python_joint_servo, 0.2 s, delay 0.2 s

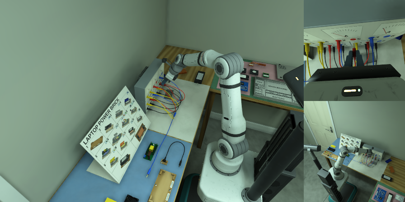R joints 43 19 102 31 40 -62, 536 -347 142, 50 -1 -87, -3 -100 0, 10. Torso joints 411. Base. Camera 225 673 965, 27 -68 -68, -94 -35 -1
arm.servo_j([0.755, 0.327, 1.787, 0.539, 0.697, -1.084])
arm.gripper.move(0.010)
torso.move(0.411)
base.move(0.000, 0.000, 0.000)

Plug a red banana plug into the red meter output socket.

arm.servo_j([0.746, 0.338, 1.777, 0.537, 0.690, -1.074])
arm.gripper.move(0.000)
